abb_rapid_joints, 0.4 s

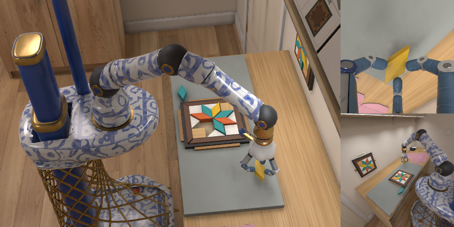R joints 32 50 4 73 -4 57 -35, 562 -281 880, 1 0 -100, 99 14 1, 35, tips 0 -28 133, 21 13 132, -21 13 132. Torso joints 529. Base. Camera 283 -1316 2230, 0 70 -71, 100 -6 -7
MoveAbsJ [31.7,50.2,4.3,72.9,-4.0,56.5,-34.6], vmax, fine, tool0;
g_MoveTo 35.2;
Set_thumb [0.0,-27.6,133.1];
Set_index [20.9,13.1,132.2];
Set_middle [-20.9,13.0,132.2];
Set_torso [529.0];
Set_base [0.0,0.0,0.0];

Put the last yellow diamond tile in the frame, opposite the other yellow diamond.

MoveAbsJ [24.5,35.0,3.3,99.8,-2.9,45.3,-15.3], vmax, fine, tool0;
g_MoveTo 20.5;
Set_thumb [0.0,-22.4,130.7];
Set_index [17.7,9.1,130.2];
Set_middle [-18.6,9.0,130.2];
Set_torso [528.0];
Set_base [0.0,0.1,0.0];
